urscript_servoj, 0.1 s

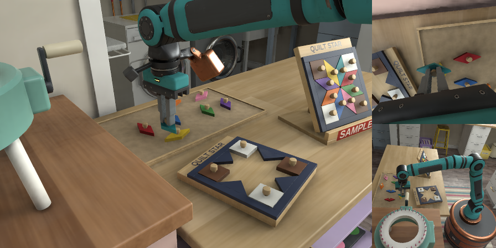R joints -17 18 86 0 76 90, 802 223 86, 1 1 -100, 96 29 1, 13. Base. Camera 185 498 418, 78 -41 -46, -48 -88 -3
servoj([-0.2916, 0.3103, 1.4940, 0.0038, 1.3261, 1.5658])
rq_move(224)
set_base([0.000, 0.000, 0.0000])

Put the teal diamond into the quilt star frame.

servoj([-0.2700, 0.2058, 1.6360, 0.0009, 1.2953, 1.5577])
rq_move(254)
set_base([0.000, 0.000, -0.0001])
